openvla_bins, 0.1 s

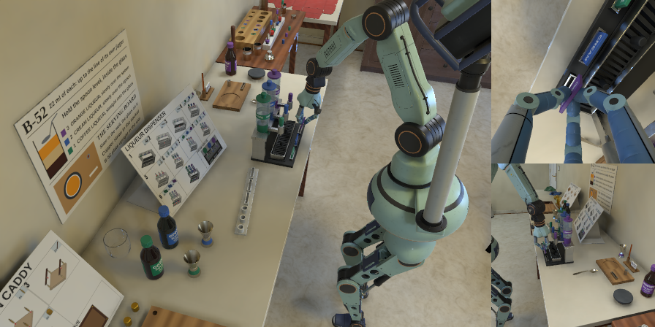R 235 -178 1672, -15 71 69, -95 -30 10, 2, tips 0 -12 146, 7 4 145, -6 4 145. Base. Camera 1094, 0 -73 -68

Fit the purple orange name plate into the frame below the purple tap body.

127 128 134 128 127 129 0 128 128 128 128 128 128 128 128 128 128 128 128
